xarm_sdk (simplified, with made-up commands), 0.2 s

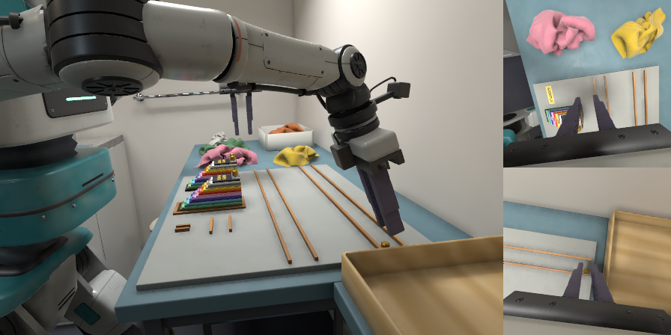R 683 -117 64, 34 4 -94, 12 -99 0, 21. L 427 389 159, 0 0 -100, 99 11 0, 30. Base. Camera 479 -587 294, -3 97 -26, 100 2 -7
right.set_servo_cartesian([683.2, -116.7, 63.7, -179.8, -20.3, 6.7])
right.set_gripper_position(139)
left.set_servo_cartesian([426.8, 389.5, 158.6, 179.9, -0.2, 96.2])
left.set_gripper_position(199)
base.move(0.0, 0.0, 0.0)

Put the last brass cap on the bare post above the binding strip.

right.set_servo_cartesian([681.8, -116.4, 47.6, -179.8, -20.2, 6.6])
left.set_servo_cartesian([426.9, 389.5, 158.5, 179.9, -0.1, 96.1])
